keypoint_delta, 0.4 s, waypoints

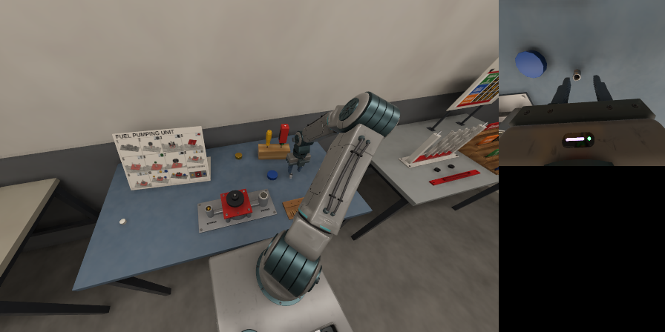R 246 697 584, 0 100 0, 98 0 22, 44. Base. Camera 759, 0 75 66, 100 0 0

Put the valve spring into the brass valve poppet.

R489526496 B500500500
